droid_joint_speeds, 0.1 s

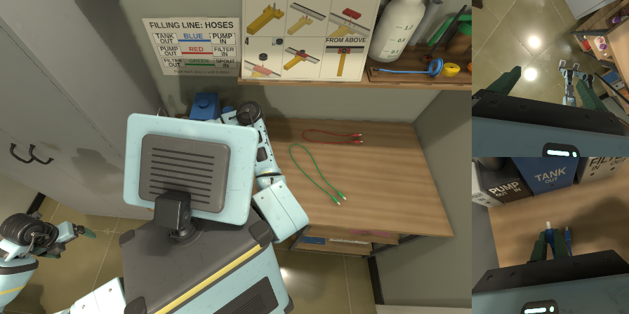R joints 125 26 -111 109 -111 86 -58, 524 -150 103, 39 -29 -88, -60 -80 0, 15. L joints 123 83 -76 131 -73 107 -129, 327 371 237, 0 0 -100, 0 -100 0, 110. Torso joints 434. Base. Camera -120 -61 1030, 48 -23 -85, -52 -85 -6

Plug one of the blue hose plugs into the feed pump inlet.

[0.00, 0.00, 0.00, 0.00, 0.00, 0.00, 0.00, 1.00, 0.00, 0.00, 0.00, 0.00, 0.00, 0.00, 0.00, 0.00, 0.000, 0.000, 0.000, 0.00]
